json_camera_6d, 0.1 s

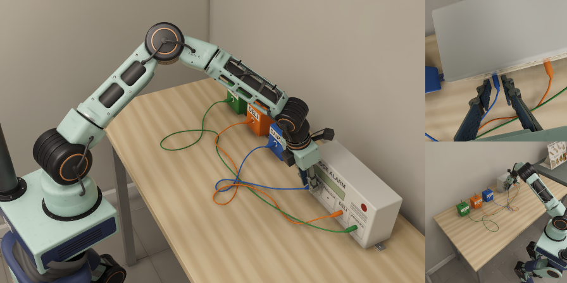R 274 116 1449, 29 65 71, 46 56 -69, 27. Base. Camera 1052, 2 -78 -62
{"arm": {"position": [0.274, 0.116, 1.449], "rotation": [0.842, -0.523, 0.135, 0.457, 0.558, -0.693], "gripper": 0.027}, "base": [0.000, 0.000, 0.000]}

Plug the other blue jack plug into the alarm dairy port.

{"arm": {"position": [0.267, 0.106, 1.436], "rotation": [0.842, -0.522, 0.135, 0.457, 0.557, -0.693], "gripper": 0.027}, "base": [0.000, 0.000, 0.000]}
